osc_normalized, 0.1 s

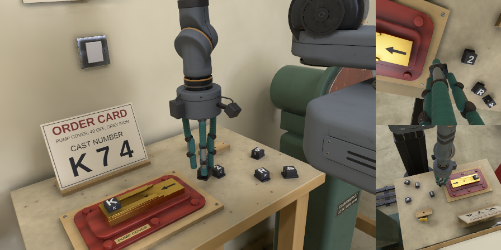R 445 128 936, 0 0 -100, 86 -50 0, 33. Base. Camera -86 520 1318, 77 -51 -38, -58 -82 -6

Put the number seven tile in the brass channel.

[0.013, 0.045, 0.021, 0.000, -0.005, -0.264, 0.62, 0.000, 0.000, 0.000]
